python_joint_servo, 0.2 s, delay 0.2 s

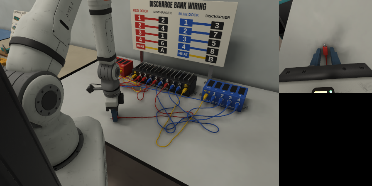R joints 33 43 139 -1 -1 -112, 334 -176 775, 0 0 -100, 98 -18 -1, 26. Torso joints 533. Base. Camera -309 -173 1316, 82 -15 -56, -21 -98 -4
arm.servo_j([0.572, 0.752, 2.420, -0.010, -0.024, -1.948])
arm.gripper.move(0.026)
torso.move(0.533)
base.move(0.000, 0.000, 0.000)

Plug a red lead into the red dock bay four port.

arm.servo_j([0.572, 0.753, 2.419, -0.010, -0.024, -1.948])
arm.gripper.move(0.000)
